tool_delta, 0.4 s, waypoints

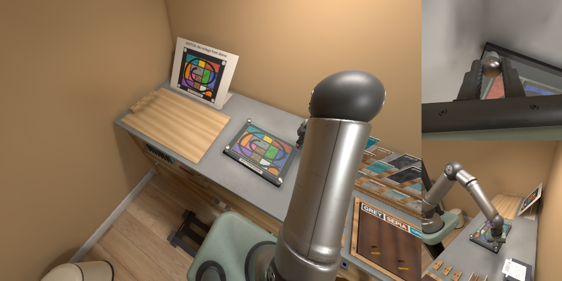R 428 631 416, 0 100 0, -20 0 -98, 24. Base. Camera 689, 0 82 57, 100 0 0

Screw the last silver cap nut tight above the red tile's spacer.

R499500501500500610476 B500500500
